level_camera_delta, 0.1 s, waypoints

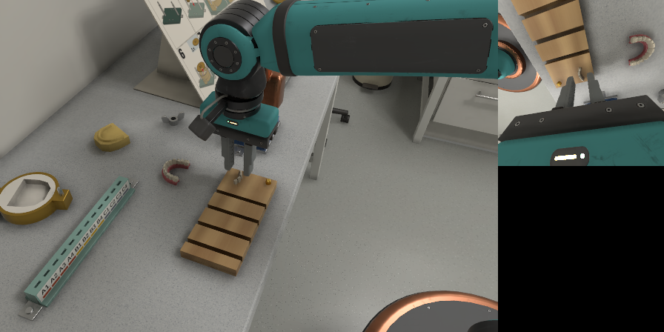R -5 470 483, 0 100 0, -92 0 39, 24. Camera 522, 2 70 71, 100 -3 0

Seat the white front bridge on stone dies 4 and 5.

R499502499500499500500
